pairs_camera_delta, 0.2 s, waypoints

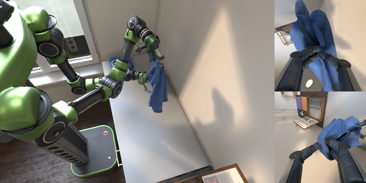R 112 -128 753, 39 88 26, -38 -11 92, 0, tips 0 -5 141, 12 6 144, -12 7 145. L 113 -6 1001, 62 73 -30, 73 -67 -13, 0, tips 0 5 142, 12 -7 145, -12 -7 145. Base. Camera 1925, 1 -56 -83

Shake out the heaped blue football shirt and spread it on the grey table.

R: position x=-3 y=+39 z=-20 rotation rx=+0.3 ry=-1.0 rz=+1.3 thumb thumb_x=+0 thumb_y=+13 thumb_z=-7 index index_x=+0 index_y=-10 index_z=-4 middle middle_x=+0 middle_y=-12 middle_z=-5 | L: position x=+17 y=+20 z=-14 rotation rx=+5.6 ry=+2.7 rz=+1.3 thumb thumb_x=+0 thumb_y=-13 thumb_z=-7 index index_x=+0 index_y=+13 index_z=-6 middle middle_x=+0 middle_y=+11 middle_z=-5 | base forward=+0 left=+0 turn_left=+0.0
